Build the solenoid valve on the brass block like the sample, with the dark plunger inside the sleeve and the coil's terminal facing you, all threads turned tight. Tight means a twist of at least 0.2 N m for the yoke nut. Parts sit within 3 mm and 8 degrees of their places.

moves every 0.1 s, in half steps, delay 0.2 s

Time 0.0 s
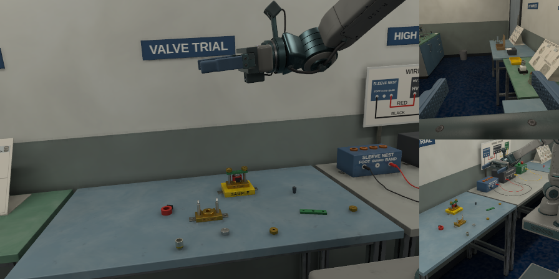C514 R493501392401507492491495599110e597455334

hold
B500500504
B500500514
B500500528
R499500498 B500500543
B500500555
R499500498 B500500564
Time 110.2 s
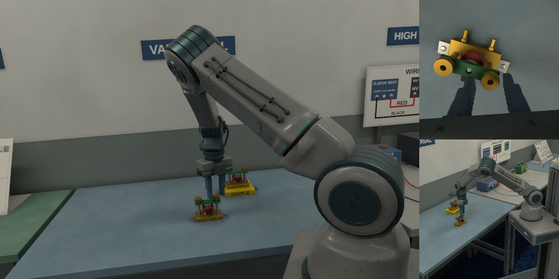C514 R497606467499600499586502550036e491496397

R502500499499378503500
R502500499499378503500
R502500499500378500500
R500500500500378500500
R500502500500378500500
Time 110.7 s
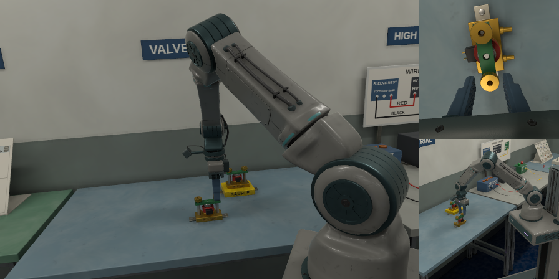C514 R497606467499600498493502600036e502490402

R501500502499378503500
R502500499498378501500
R500500500500378500500
R499502498501378502500
R500500500499380503500
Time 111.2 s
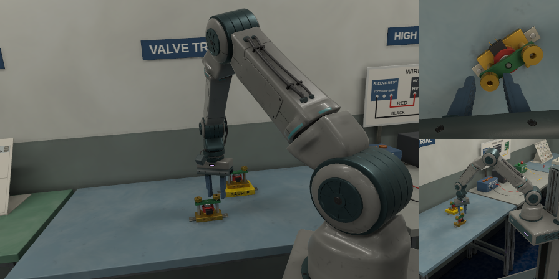C514 R497606467500600499404501528036e512487406

R501500502498380501500
R500500500500378500500
R499502498501378502500
R502500499501378502500
R501500502500378500500
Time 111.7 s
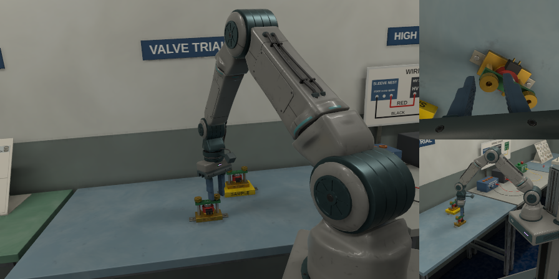C514 R497607467500600499432500426036e522485411

R500500500500378500500
R499500498498378501500
R502502499498378501500
R500502500501378502500
R498502501501378502500
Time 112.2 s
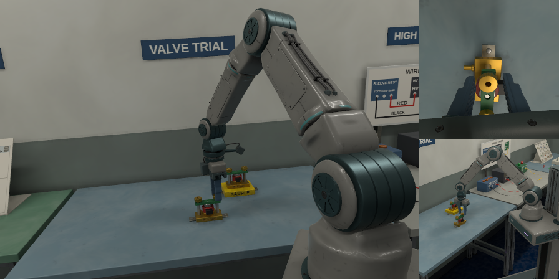C514 R497607467500600499536499407036e533486416

R500500500501380502500
R500500500498380501500
R500502500498378501500
R500502500501378502500
R501502497501378502500
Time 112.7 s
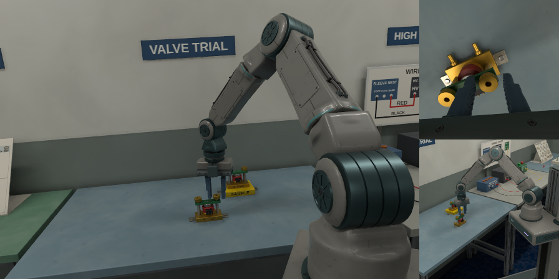C514 R497607467500600499598500480036e543489421

R501500497498386501500e546526522
R498500501498428501500
R499500503501472502500
hold
hold
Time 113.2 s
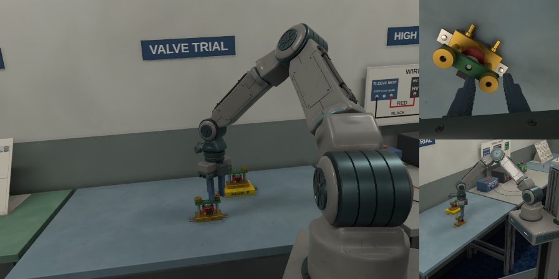C514 R497607468499600499571501571036e554495427

R502500499499550498464
R502500499497600499500
R497498499500622500500
R500498500500622500500
R501498502499622498500
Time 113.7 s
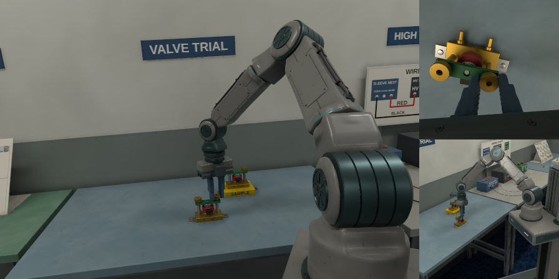C514 R497607467499600498590501543024e551493425

R501498502499624498500
R503498501499624498500
R503498501499622498500
R503498501499622498500
R504498501499622496500
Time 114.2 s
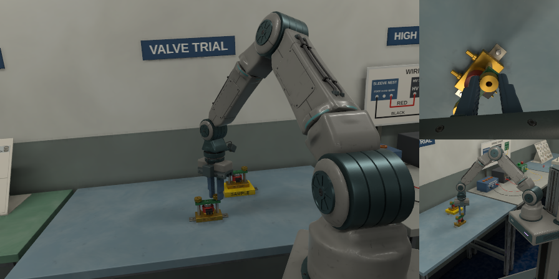C514 R497607467498600499571501430023e540488420

R504498501497622497500
R504498499497622499500
R504498499497622499500
R506498498497622499500
R505498496497622499500
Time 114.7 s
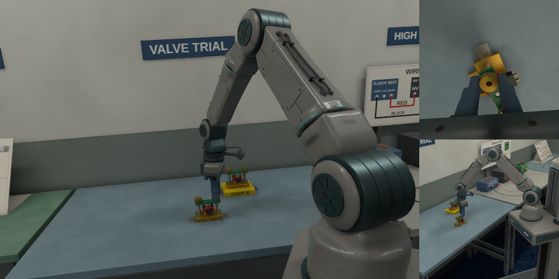C514 R496607468498600500469499405023e529486415

R505498496497622497500
R505498496496622499500
R503496497496622499500
R502496495497622499500
R502496495497622499500e464506483
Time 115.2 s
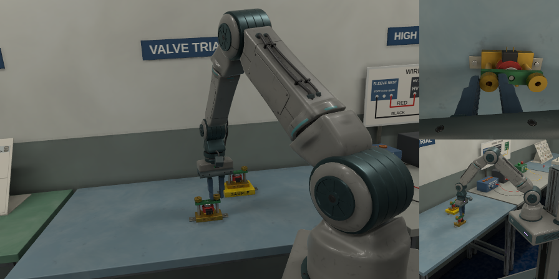C514 R497608468498600500401499486023e519486410

R502496495497622499500
R501496496497622499500
R501496496497622499500
R501496497497622499500
R499496498497622499500
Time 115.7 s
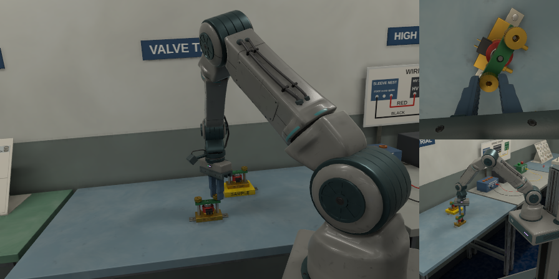C514 R497608468499600500444500583023e508488405

R499496498499622498500
R499496498499622498500
R499496498499622498500
R498496501499622498500
R498496501497622499500
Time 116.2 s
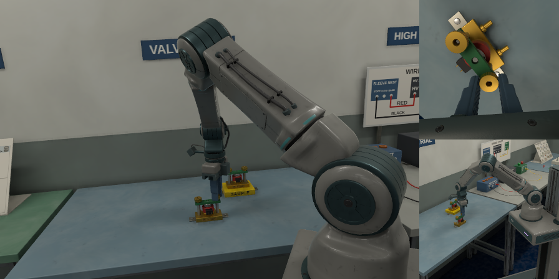C514 R497608467499600499549501587023e497493400

R498496501500622500500
R500496500500614500500
R501496502500574500500
hold
hold
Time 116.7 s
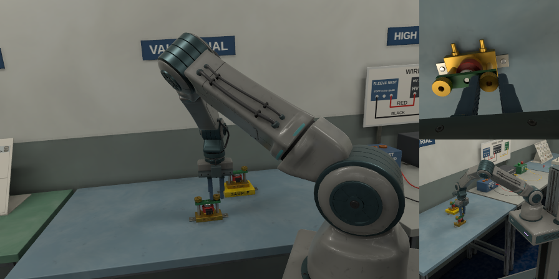C514 R497608467499600498600501501023e488500396

hold
R500500500500500500500
hold
hold
hold
R500500500500500500500
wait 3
R501498502502450499512
R503496501503400501500
R503496501501378502500
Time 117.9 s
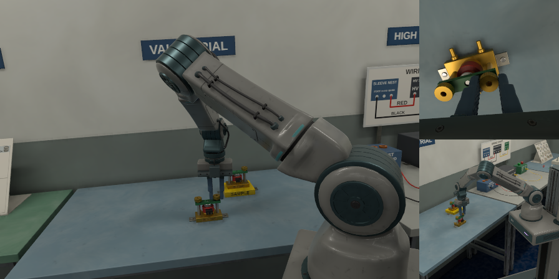C514 R497608467499600498600501498023e487500396

R502498499501378502500
R498500501503376501500
R500500500503378501500
R500500500501378502500
R500500500501378502500
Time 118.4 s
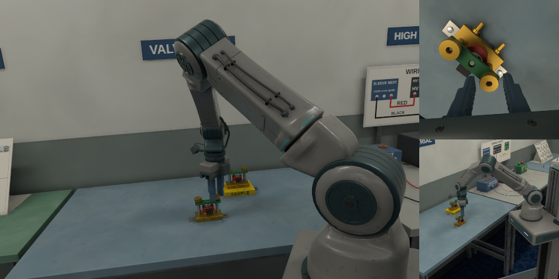C514 R497607467499600499547501588035e496493400

R500500500501378502500
R500500500501378502500
R500500500501378502500
R500498500501378502500
R502500499501378502500
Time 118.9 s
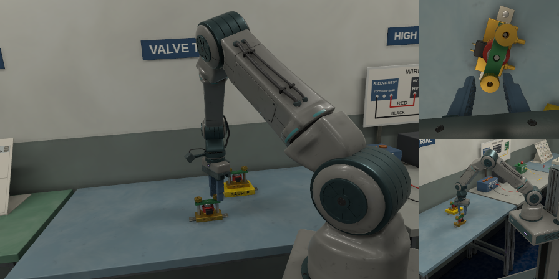C514 R497607467498600498442500582035e507489405

R500500500501378502500
R500500500501378502500
R500500500501378502500
R500500500501378502500
R500500500501378502500
